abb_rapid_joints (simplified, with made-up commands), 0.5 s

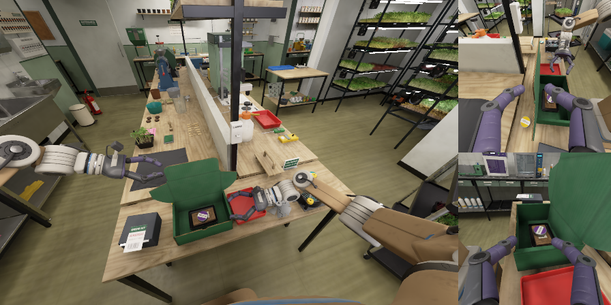R joints 29 30 -33 60 -65 23 93, 408 -131 993, 16 93 -34, 98 -17 0, 58, tips 0 -38 146, 0 37 146. L joints 69 30 -53 62 -70 22 124, 515 105 1186, 11 -86 -50, -99 -12 -1, 33, tips 0 25 146, 0 -24 147. Torso joints 694. Base. Camera 97 -25 1572, 73 -22 -65, -29 -96 0
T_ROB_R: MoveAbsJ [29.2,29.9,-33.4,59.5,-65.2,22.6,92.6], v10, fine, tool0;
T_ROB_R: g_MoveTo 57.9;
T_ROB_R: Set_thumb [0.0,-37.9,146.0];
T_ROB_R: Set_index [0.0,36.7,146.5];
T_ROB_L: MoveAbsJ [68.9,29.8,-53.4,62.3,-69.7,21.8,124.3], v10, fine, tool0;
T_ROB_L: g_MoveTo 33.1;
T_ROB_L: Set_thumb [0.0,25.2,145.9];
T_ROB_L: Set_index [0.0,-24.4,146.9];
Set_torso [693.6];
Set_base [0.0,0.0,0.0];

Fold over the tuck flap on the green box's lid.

T_ROB_R: MoveAbsJ [30.7,27.4,-36.7,53.2,-63.7,24.5,89.1], v60, fine, tool0;
T_ROB_R: g_MoveTo 58.2;
T_ROB_L: MoveAbsJ [63.2,30.2,-51.3,70.2,-62.7,15.8,121.9], v80, fine, tool0;
T_ROB_L: g_MoveTo 14.7;
T_ROB_L: Set_thumb [0.0,16.1,145.8];
T_ROB_L: Set_index [0.0,-13.5,146.9];
Set_base [0.0,0.3,0.0];
